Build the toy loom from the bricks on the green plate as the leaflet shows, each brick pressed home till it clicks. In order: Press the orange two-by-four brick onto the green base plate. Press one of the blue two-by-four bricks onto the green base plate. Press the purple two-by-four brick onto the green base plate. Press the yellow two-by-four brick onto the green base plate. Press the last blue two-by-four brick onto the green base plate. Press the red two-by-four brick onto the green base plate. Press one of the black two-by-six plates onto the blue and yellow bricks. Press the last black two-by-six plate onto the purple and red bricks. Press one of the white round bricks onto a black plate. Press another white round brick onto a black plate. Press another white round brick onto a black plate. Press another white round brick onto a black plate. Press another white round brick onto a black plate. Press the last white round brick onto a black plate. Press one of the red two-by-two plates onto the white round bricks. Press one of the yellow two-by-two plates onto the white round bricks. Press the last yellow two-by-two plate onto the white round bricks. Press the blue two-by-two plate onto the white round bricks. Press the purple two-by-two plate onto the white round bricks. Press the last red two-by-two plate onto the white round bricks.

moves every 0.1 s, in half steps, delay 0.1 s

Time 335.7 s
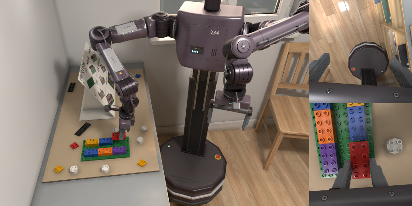C538 R455716461476597497489500599031e434617518 L560654414500600500404500529110e623568453

hold
R502502501500498500500
R502512501
R500522502500498500500
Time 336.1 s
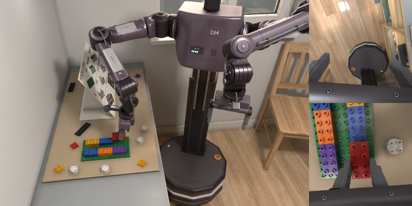C538 R455716461476597497489500599031e434618518 L560654414500600500404500529110e623568453

R500524502
R500518500
R502512500
R502508501
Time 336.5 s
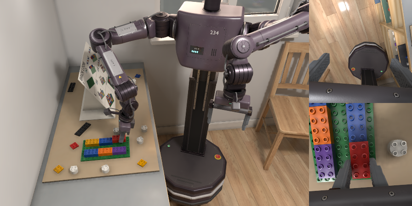C538 R454721461476597497488500599031e435620518 L559654414500600500404500529110e623568453

R500508502
R500506502
hold
hold
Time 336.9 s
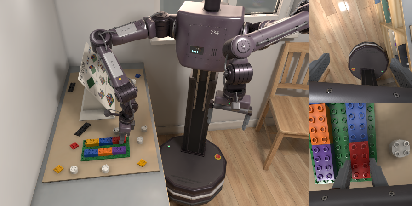C538 R454723461476597497488500599031e435620517 L560654414500600500404500529110e623568453

R500508502
R500514502
R500520502
R500524502
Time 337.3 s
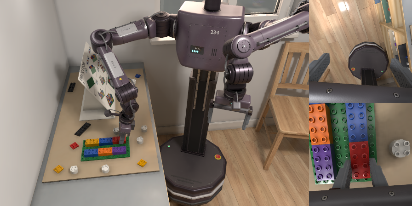C538 R454724461475597497488500599031e435621517 L560654415500600500404500529110e623568453

R500522502
hold
hold
R500524502
hold
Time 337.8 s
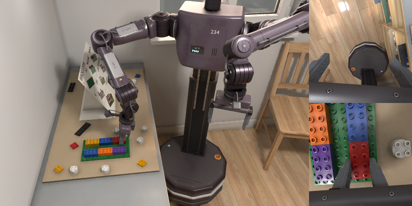C538 R454724461476597497488500599031e436621516 L560654415500600500404500529110e622568453

hold
R500512502
R500500502500500500515
R500498502
hold
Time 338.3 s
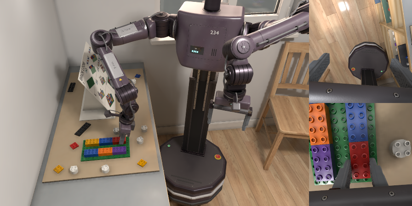C538 R454724461476597497488500599031e436621517 L559654414500600500404500529110e623569453

hold
hold
hold
hold
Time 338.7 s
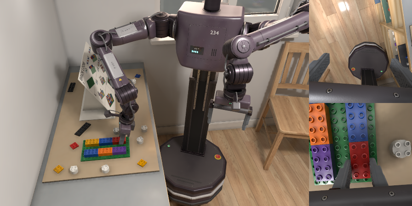C538 R454724461476597497488500599031e435621517 L560654414500600500404500529110e623568453

hold
R502498501
hold
hold
R502476501
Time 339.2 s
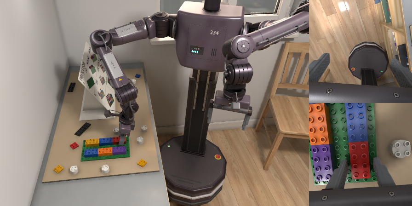C538 R454724461476597497488500599046e435621517 L560654414500600500404500529110e623568453

R499458502500498500500
R480460511501486496500
R459472520503474493500
R442482526503468493500
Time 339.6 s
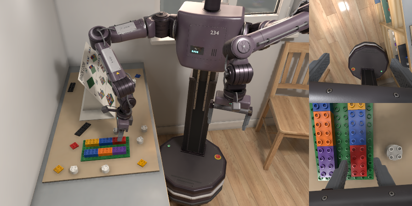C538 R451717462478597496481500598046e433618521 L560654414500600500404500529110e623568453

R436492527502464491500
R435496528502464491500
R435498528503464493500
R437498529504462493500
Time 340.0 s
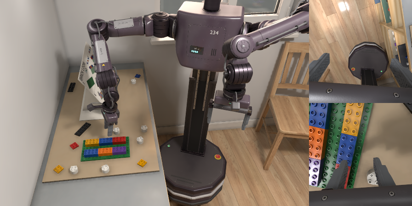C538 R437715468486599493456500590046e430616536 L559654414500600500404500529110e623568453

R437498529504462493500
R435498529504462493500
R435498531507462494500
R435500531507464494500
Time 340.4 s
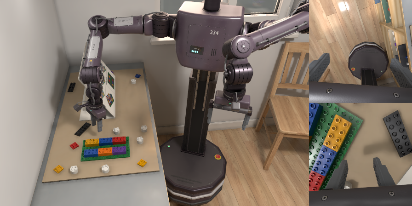C538 R422715475494600494432500573046e429615546 L559654414500600500404500529110e623568453

R437500529507464494500e499494496
R439502529507464496500e502494489
R444504525505468497500e500498484
R458508522506474499500
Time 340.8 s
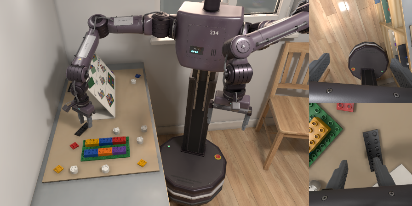C538 R408716481499600498415500553046e429614547 L559654414500600500404500529110e623569453

R473508515504482499500
R490506509
R499500502500498500500
hold
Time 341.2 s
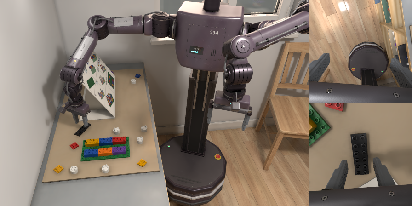C538 R403718484501600500410500543046e429614545 L559654414500600500404500529110e623568453

hold
hold
hold
R505520503
R505542503500500502500
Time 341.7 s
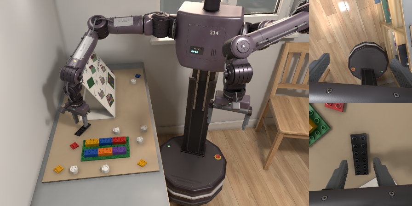C538 R403718483500600500410500543046e429614545 L559654414500600500404500529110e623568453

R503540503
R502528501500500500460
R502514501500500500460
R502504501500500500460
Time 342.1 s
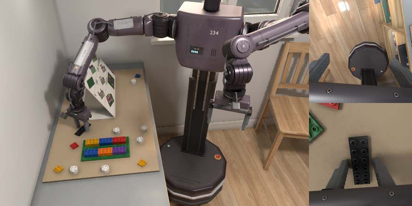C538 R403727484500600501410500543046e429617541 L559654414500600500404500529110e623568453

hold
hold
R502498501500500500469
hold
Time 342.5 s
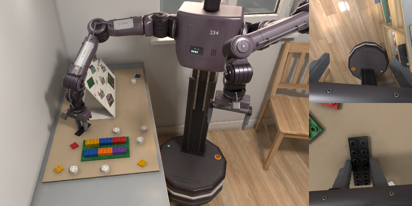C538 R403727484500600501410500543031e429617541 L559654414500600500404500529110e623568453

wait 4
R502482501
R502464501
R504456501
R505458497
R513464476500488500500
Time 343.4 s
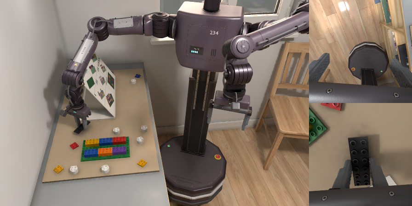C538 R403721484500600500410500543031e429615544 L559654414500600500404500529110e623568453

R524470451500474500500
R532478433500468500500
R538488423500466500500
R538496423500464500500e517498422
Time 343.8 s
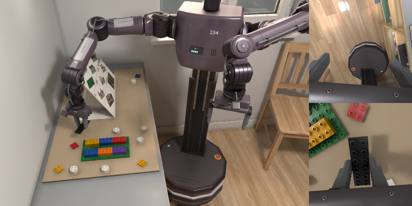C538 R407715474500600500404500528031e429614537 L559654414500600500404500529110e623569453

R538498425498464500500e519496424
R535500428498466500500
R532504435498470500500
R526508451500478500500
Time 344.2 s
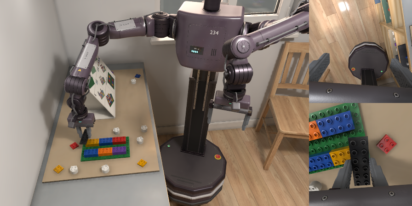C538 R414715457500600500400500502031e433613522 L559654414500600500404500529110e623568453

R519510467500484500500
R509506486
hold
hold
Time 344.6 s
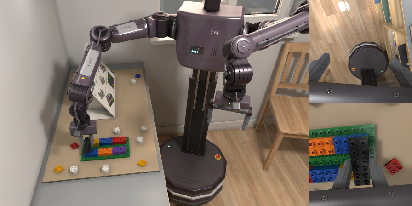C538 R418717449500600500401500489031e436615513 L560654414500600500404500529110e623568453

hold
hold
R504498501500498502500
R504500501
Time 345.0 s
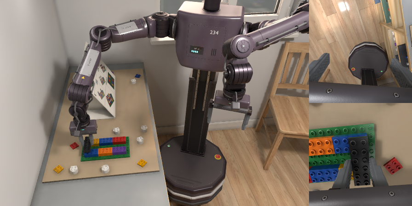C538 R418717449500600500401500489031e436615514 L559654414500600500404500529110e623568453

R502504501
R501508504500500498500
R501508504
R502506501
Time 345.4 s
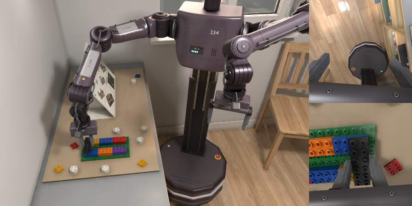C538 R418719449500600500401500488031e437615513 L560654414500600500404500529110e623568453

R504506501
R503504503
hold
hold
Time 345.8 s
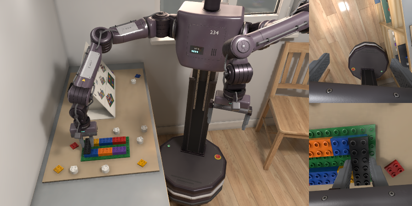C538 R418720449500600501401500488031e437616512 L560654414500600500404500529110e623568453

hold
R503498503
R503494503
R502498501
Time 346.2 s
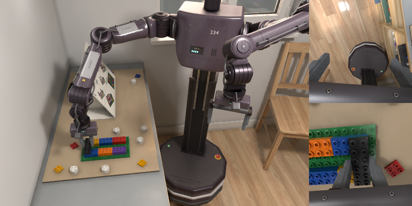C538 R418720449501600500401501488031e437616512 L559654414500600500404500529110e623568453

R502504501
hold
hold
hold
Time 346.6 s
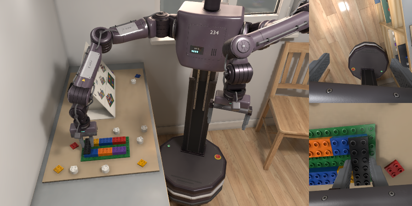C538 R418720449501600500401501488031e437616513 L560654414500600500404500529110e623568453

R504508501
R504514501
R504520501
R502526501
hold
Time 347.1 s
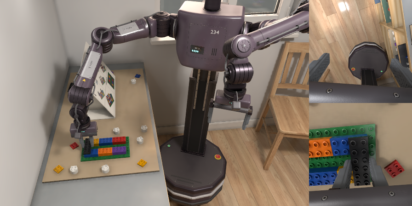C538 R418720449500600500401500488031e437616512 L560654415500600500404500529110e623568453

R502522501500500500500
hold
hold
R503510503
R503500503500500500515
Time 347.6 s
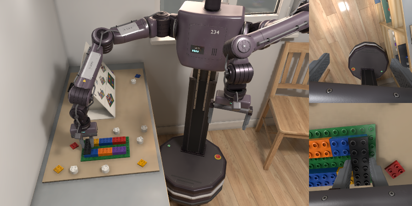C538 R418721449500600500401500488031e437617512 L560654415500600500404500529110e623568453

R504498501
hold
R504498501
hold
